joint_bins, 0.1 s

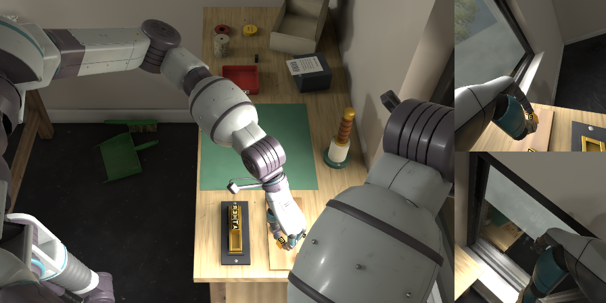R joints 97 48 -60 94 -114 92 -141, 756 -277 590, 0 0 -100, 100 0 0, 119, tips 21 -14 152, 30 130 154, 6 130 155. L joints 64 37 -81 102 58 -48 7, 605 -25 85, 0 0 -100, -51 86 0, 4, tips 21 -40 153, 25 -74 155, 9 -56 78. Torso joints 566. Base. Camera 344 -610 1244, 12 61 -78, 98 -18 1

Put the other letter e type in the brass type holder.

128 128 128 128 128 128 128 255 128 128 128 128 128 128 128 128 128 131 129 126 126 147 129 102 0 128 128 128 128 128 128 128 128 128 128 128 128 128
